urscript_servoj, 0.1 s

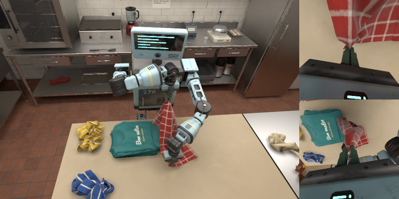R joints 129 5 -76 104 114 -100 95, 295 46 1230, 7 0 -100, -14 99 -1, 11. L joints 94 8 -93 60 -97 81 -123, 565 48 909, 1 0 -100, -8 100 0, 2. Torso joints 489. Base. Camera 1153 -186 2004, -74 10 -67, 10 99 3
servoj([2.2439, 0.0915, -1.3185, 1.8153, 1.9862, -1.7422, 1.6614]) # right
rq_move(228) # right
servoj([1.6359, 0.1421, -1.6221, 1.0402, -1.6942, 1.4079, -2.1472]) # left
rq_move(250) # left
set_torso([0.489])
set_base([0.000, 0.000, 0.0000])

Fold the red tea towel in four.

servoj([2.3077, 0.0967, -1.3259, 1.7864, 2.0227, -1.7456, 1.6084]) # right
rq_move(239) # right
servoj([1.6920, 0.1840, -1.5977, 1.1205, -1.6628, 1.4732, -2.0749]) # left
rq_move(255) # left
set_torso([0.491])
set_base([0.000, 0.000, -0.0001])
